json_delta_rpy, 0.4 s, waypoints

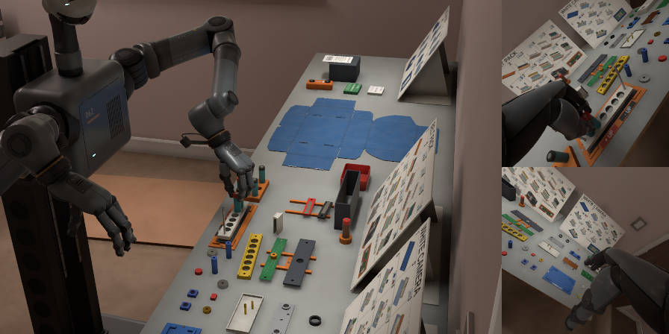R 381 -472 1110, 0 0 -100, 100 0 0, 96, tips 17 -13 122, 29 106 123, 6 107 125, -18 107 121. L 462 50 916, 3 -5 -100, -95 31 -4, 11, tips 17 -33 124, 25 -63 125, 6 -58 124, -14 -43 56. Base. Camera 983 -1344 1789, -29 83 -47, 95 31 -3

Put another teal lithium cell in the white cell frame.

{"right": {"position": {"x": 0.1, "y": -0.2, "z": -0.1}}, "left": {"position": {"x": 0.2, "y": -0.2, "z": 11.0}, "grip": 0.23, "thumb": {"thumb_x": -0.1, "thumb_y": 5.9, "thumb_z": 0.0}, "index": {"index_x": 0.1, "index_y": -5.5, "index_z": -0.1}, "middle": {"middle_x": 0.0, "middle_y": -8.6, "middle_z": -0.1}, "ring": {"ring_x": 0.0, "ring_y": 2.0, "ring_z": 4.0}}, "base": {"forward": 0.2, "left": 0.0, "turn_left": 0.0}}
